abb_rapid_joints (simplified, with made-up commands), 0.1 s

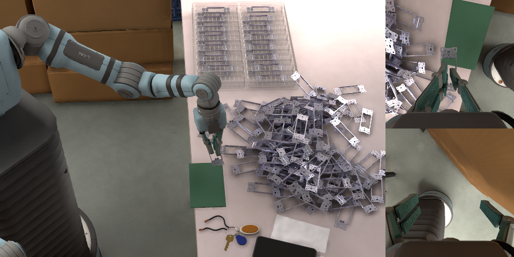R joints 34 0 81 0 -115 0, 454 -212 -9, 0 0 -100, 0 -100 0, 120. L joints 51 30 57 22 -105 -51, 502 436 70, 12 -1 -99, -57 -82 -6, 9. Torso joints 256. Camera 1237 -452 1420, -45 50 -74, 74 67 -1
T_ROB_R: MoveAbsJ [33.7,0.0,81.2,0.0,-115.0,0.0], v10, fine, tool0;
T_ROB_R: g_MoveTo 120.0;
T_ROB_L: MoveAbsJ [51.4,30.2,56.7,22.0,-104.6,-51.2], v10, fine, tool0;
T_ROB_L: g_MoveTo 9.0;
Set_torso [255.8];

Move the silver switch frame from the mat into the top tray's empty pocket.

T_ROB_R: MoveAbsJ [33.6,0.0,81.3,0.0,-114.9,0.0], v10, fine, tool0;
T_ROB_L: MoveAbsJ [47.4,37.5,61.8,27.9,-107.1,-40.5], v300, fine, tool0;
T_ROB_L: g_MoveTo 9.1;
